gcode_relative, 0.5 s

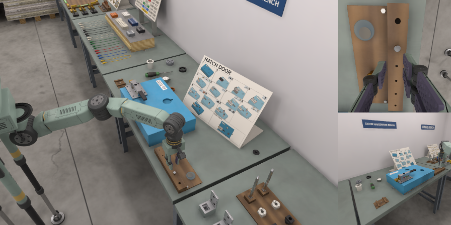R 780 -385 95, 0 1 -100, -100 -1 0, 27. Base. Camera 442 -1020 1042, 33 67 -67, 89 -45 0

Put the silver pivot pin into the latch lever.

G91 G1 X-1.0 Y-13.4 Z-2.5
